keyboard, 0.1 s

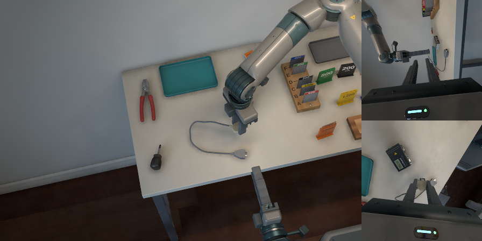R 74 1376 693, 0 100 0, 45 0 -89, 30. L 115 1341 517, -20 0 98, 0 100 0, 27. Camera 1473, -7 88 46, 100 8 0

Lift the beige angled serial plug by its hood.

R> d1 r3 s3 q6 x10
